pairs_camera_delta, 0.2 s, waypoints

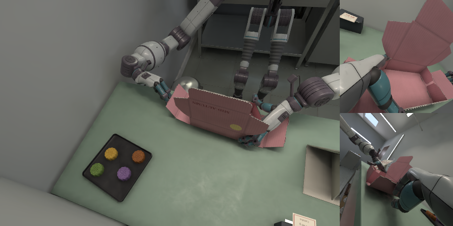R -13 -64 932, 56 78 29, 40 5 -92, 14, tips 21 40 154, 30 75 155, 6 75 154. L 310 19 819, -61 -1 79, 37 -89 27, 119, tips 21 44 130, 30 -160 130, 5 -161 131. Base. Camera 1654, -14 -55 -82

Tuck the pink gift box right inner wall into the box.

R: position x=+24 y=+7 z=-14 rotation rx=-1.6 ry=-0.6 rz=-3.0 grip=+1 thumb thumb_x=+0 thumb_y=+0 thumb_z=+0 middle middle_x=+0 middle_y=+0 middle_z=+0 | L: position x=+1 y=+2 z=+4 rotation rx=-0.6 ry=-0.2 rz=+0.3 thumb thumb_x=-1 thumb_y=-2 thumb_z=+1 index index_x=+0 index_y=+2 index_z=+1 middle middle_x=+1 middle_y=+1 middle_z=+0 | base forward=+0 left=+0 turn_left=+0.0
